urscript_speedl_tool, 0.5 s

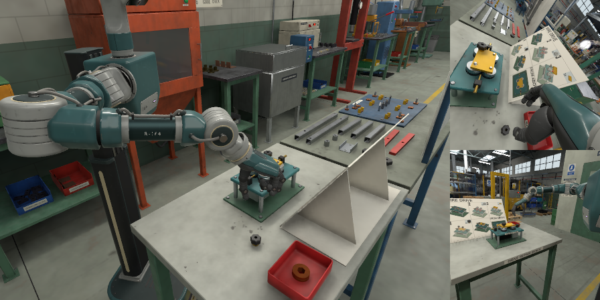R 73 412 559, -1 100 2, 96 0 30, 52, tips 15 13 125, 23 80 126, 7 81 125, -10 40 66, -21 39 60. Base. Camera 566, -1 46 89, 100 3 0

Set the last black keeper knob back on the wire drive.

speedl(in_tool([-0.035, -0.021, 0.140, 0.01, -0.01, -1.30]), a=5)
rq_move(115)
set_thumb([0.000, 0.000, 0.000])
set_index([0.000, 0.000, 0.000])
set_middle([0.000, 0.000, 0.000])
set_ring([0.000, 0.000, 0.000])
set_little([0.000, 0.000, 0.000])
set_base([0.000, 0.000, 0.000])
